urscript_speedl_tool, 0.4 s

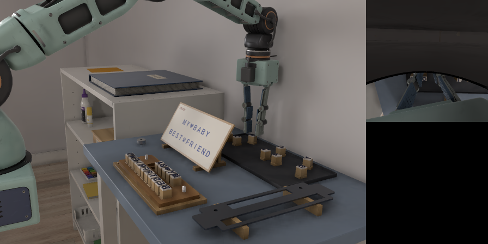R 196 280 978, 0 100 0, 70 0 -72, 25. Base. Camera 333, 0 26 96, 100 0 0

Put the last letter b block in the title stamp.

speedl(in_tool([0.000, 0.000, 0.032, 0.00, 0.00, 0.00]), a=5)
rq_move(208)
set_base([0.000, 0.000, 0.000])
